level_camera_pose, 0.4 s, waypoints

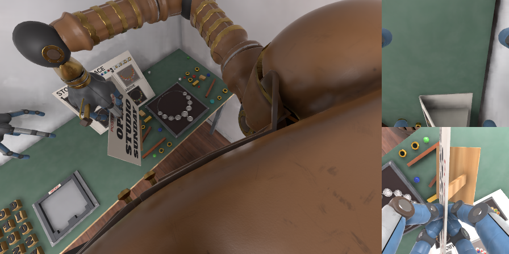R -296 483 267, 1 100 0, -84 1 55, 2, tips 0 -14 175, 9 -1 177, -1 8 177, -12 -3 175. L -757 645 239, 15 98 14, -99 13 10, 190, tips 0 105 179, 105 0 179, 0 -105 179, -105 0 179. Base. Camera 812, 0 92 40, 100 0 0
R426621317501600500416501555002t500500500i500500500m500500500r500500500 L311661310515598514401513510190t500500500i500500500m500500500r500500500 B500500500

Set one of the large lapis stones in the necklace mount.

R413620304500600500405500532000t505517488i452499450m501453451r522518484 Li500500501m500500501r500500501
